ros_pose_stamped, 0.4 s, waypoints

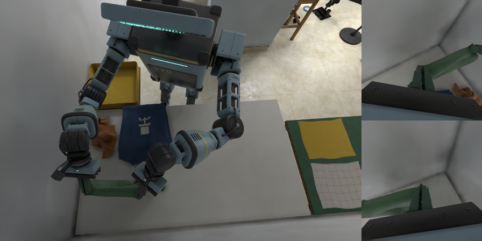R 727 -147 404, 70 16 -69, 19 -98 -2, 4. L 689 50 403, 64 -28 -71, -39 -92 1, 4. Base. Camera 628 184 1114, -34 -9 -94, -26 96 1
right_pose: {position: {x: 0.7269, y: -0.1474, z: 0.4043}, orientation: {x: -0.916, y: -0.085, z: -0.389, w: 0.048}}
right_gripper: {position: 0.0040}
left_pose: {position: {x: 0.6894, y: 0.0500, z: 0.4028}, orientation: {x: 0.907, y: -0.183, z: 0.370, w: 0.079}}
left_gripper: {position: 0.0042}
base: {forward: 0.0000, left: 0.0000, turn_left: 0.000}

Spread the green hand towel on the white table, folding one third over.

right_pose: {position: {x: 0.7324, y: -0.1554, z: 0.4035}, orientation: {x: -0.921, y: -0.082, z: -0.380, w: 0.036}}
right_gripper: {position: 0.0000}
left_pose: {position: {x: 0.6935, y: 0.0577, z: 0.4033}, orientation: {x: 0.915, y: -0.179, z: 0.354, w: 0.073}}
left_gripper: {position: 0.0037}
base: {forward: 0.0001, left: 0.0000, turn_left: 0.000}
